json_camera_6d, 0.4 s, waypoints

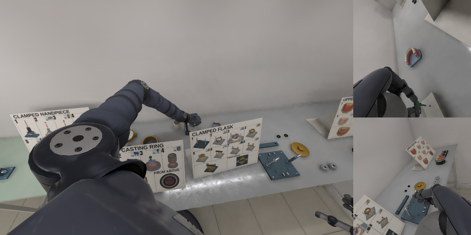R 441 250 347, -27 -23 93, 95 -22 22, 96, tips 15 -12 123, 21 106 124, 4 106 125, -13 107 122, -28 104 102. L 130 57 916, 2 37 93, -97 22 -7, 0, tips 15 -36 124, 16 -56 125, 6 -45 63, -10 -42 56, -22 -41 51. Base. Head 41 49. Camera 786, 0 -66 -75
{"right": {"position": [0.441, 0.250, 0.347], "rotation": [-0.154, -0.947, -0.283, 0.949, -0.221, 0.223], "gripper": 0.096, "thumb": [0.015, -0.012, 0.123], "index": [0.021, 0.106, 0.124], "middle": [0.004, 0.106, 0.125], "ring": [-0.013, 0.107, 0.122], "little": [-0.028, 0.104, 0.102]}, "left": {"position": [0.130, 0.057, 0.916], "rotation": [0.228, 0.901, -0.368, -0.974, 0.217, -0.071], "gripper": 0.000, "thumb": [0.015, -0.036, 0.124], "index": [0.016, -0.056, 0.125], "middle": [0.006, -0.045, 0.063], "ring": [-0.010, -0.042, 0.056], "little": [-0.022, -0.041, 0.051]}, "base": [0.000, 0.000, 0.000], "head": [0.720, 0.852]}

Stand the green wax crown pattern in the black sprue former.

{"right": {"position": [0.441, 0.249, 0.347], "rotation": [-0.154, -0.947, -0.283, 0.949, -0.221, 0.223], "gripper": 0.096, "thumb": [0.015, -0.012, 0.123], "index": [0.021, 0.106, 0.124], "middle": [0.004, 0.106, 0.125], "ring": [-0.013, 0.107, 0.122], "little": [-0.028, 0.104, 0.102]}, "left": {"position": [0.126, 0.053, 0.909], "rotation": [0.187, 0.908, -0.375, -0.982, 0.184, -0.043], "gripper": 0.000, "thumb": [0.016, -0.046, 0.121], "index": [0.017, -0.048, 0.122], "middle": [0.006, -0.045, 0.063], "ring": [-0.010, -0.043, 0.056], "little": [-0.021, -0.041, 0.051]}, "base": [0.000, 0.000, 0.000], "head": [0.718, 0.851]}
